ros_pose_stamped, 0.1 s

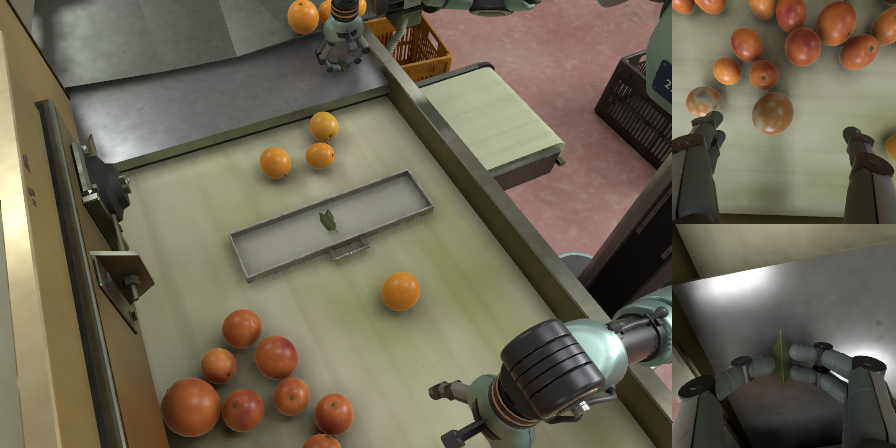R 470 -629 53, 0 -8 -100, 99 -15 1, 14, tips 0 -17 129, 12 13 130, -12 13 131. L 702 236 157, 16 0 -99, 0 -100 0, 126, tips 0 75 145, 12 -74 147, -12 -74 147. Camera 923 312 874, -24 -52 -82, -91 42 0
right_pose: {position: {x: 0.4702, y: -0.6287, z: 0.0525}, orientation: {x: 0.758, y: 0.651, z: -0.026, w: 0.030}}
right_gripper: {position: 0.0137}
right_thumb: {thumb_x: 0.0000, thumb_y: -0.0174, thumb_z: 0.1295}
right_index: {index_x: 0.0115, index_y: 0.0135, index_z: 0.1303}
right_middle: {middle_x: -0.0115, middle_y: 0.0133, middle_z: 0.1307}
left_pose: {position: {x: 0.7017, y: 0.2363, z: 0.1569}, orientation: {x: -0.997, y: 0.000, z: -0.080, w: 0.001}}
left_gripper: {position: 0.1261}
left_thumb: {thumb_x: 0.0000, thumb_y: 0.0751, thumb_z: 0.1454}
left_index: {index_x: 0.0115, index_y: -0.0741, index_z: 0.1465}
left_middle: {middle_x: -0.0115, middle_y: -0.0741, middle_z: 0.1465}

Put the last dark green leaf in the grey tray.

right_pose: {position: {x: 0.4772, y: -0.5847, z: 0.0590}, orientation: {x: 0.761, y: 0.648, z: -0.021, w: 0.031}}
right_gripper: {position: 0.0000}
right_thumb: {thumb_x: 0.0000, thumb_y: -0.0107, thumb_z: 0.1261}
right_index: {index_x: 0.0115, index_y: 0.0085, index_z: 0.1281}
right_middle: {middle_x: -0.0115, middle_y: 0.0073, middle_z: 0.1275}
left_pose: {position: {x: 0.7015, y: 0.2369, z: 0.1564}, orientation: {x: -0.997, y: 0.000, z: -0.079, w: 0.000}}
